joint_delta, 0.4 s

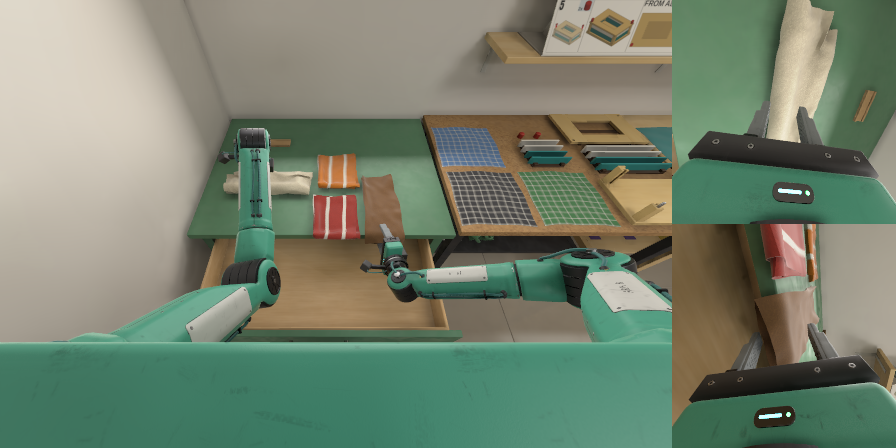R joints 47 38 -106 98 -38 -64 29, 578 -153 781, 93 13 -34, 34 0 94, 68. L joints 38 -11 12 70 -25 -87 83, 754 253 875, 30 18 -94, 95 0 31, 40. Torso joints 725. Base. Head 0 55. Camera 128 -1 1505, 57 0 -82, 0 -100 0

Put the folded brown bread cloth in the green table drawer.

R501502500504502499498499 B500500500
